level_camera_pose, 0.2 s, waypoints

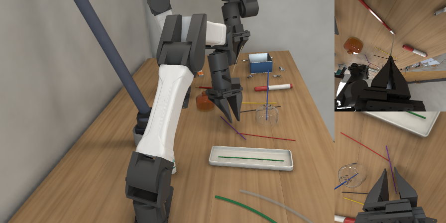R 144 433 747, 9 96 -27, -96 1 -28, 21. L 208 360 1040, 8 91 -41, 98 0 21, 2. Camera 1276, -6 46 89, 99 13 0
R536608437509596473404501472021 L552590510508591459598500521002

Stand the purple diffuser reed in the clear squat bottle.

R536612437510594468404501472021 L552590510508591459598500520000
